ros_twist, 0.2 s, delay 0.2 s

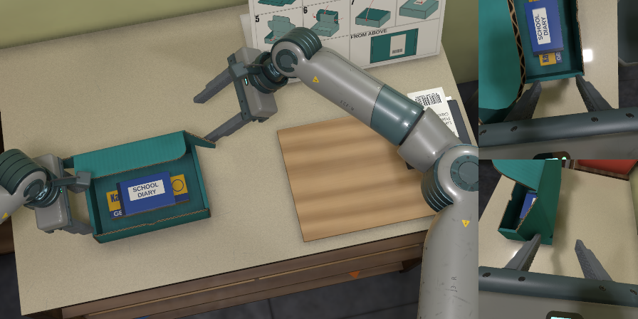R 739 -55 139, -1 64 -77, 100 2 1, 75. L 629 220 82, 1 -18 -98, -100 -1 0, 75. Base. Camera 255 -6 1324, 31 -7 -95, -22 -97 0

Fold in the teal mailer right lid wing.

right_twist: {linear: {x: 0.021, y: 0.145, z: -0.002}, angular: {x: 0.00, y: 0.00, z: 0.00}}
right_gripper: {position: 0.075}
left_twist: {linear: {x: 0.000, y: 0.002, z: -0.001}, angular: {x: 0.00, y: 0.00, z: 0.00}}
left_gripper: {position: 0.075}
cmd_vel: {linear: {x: 0.000, y: 0.000}, angular: {z: 0.00}}
